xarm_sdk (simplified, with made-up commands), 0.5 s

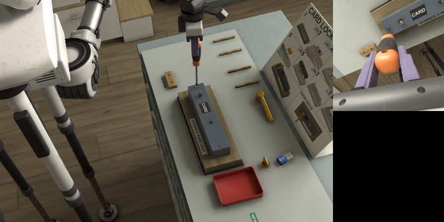R 610 41 1125, -1 1 -100, -23 -97 0, 31. Base. Camera 374 -912 2013, 8 64 -77, 97 -24 -10
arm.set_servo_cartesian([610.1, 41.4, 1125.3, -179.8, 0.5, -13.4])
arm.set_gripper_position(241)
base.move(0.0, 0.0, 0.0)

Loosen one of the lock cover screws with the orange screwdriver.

arm.set_servo_cartesian([609.7, 41.6, 1121.0, -179.7, 0.5, -13.4])
arm.set_gripper_position(178)
base.move(-0.1, -0.1, 0.0)
